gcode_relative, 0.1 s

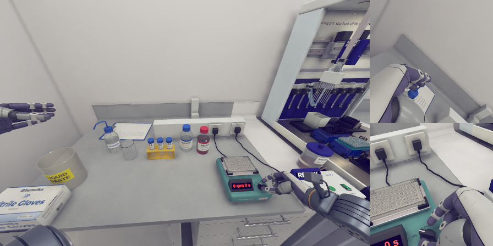R 525 -132 77, 9 68 -73, 99 -13 0, 12, tips 15 27 124, 15 65 125, 6 43 74, -10 40 66, -21 39 59. L 273 549 369, 87 -43 -24, -43 -90 7, 96, tips 15 12 123, 21 -106 124, 4 -106 125, -13 -107 122, -28 -104 102. Base. Camera 133 36 527, 79 35 -51, 40 -92 0

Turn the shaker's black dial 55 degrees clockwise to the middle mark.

T1 G91 G1 X0.0 Y0.1 Z-1.3 A0.0 B0.0 C0.0 S12.6
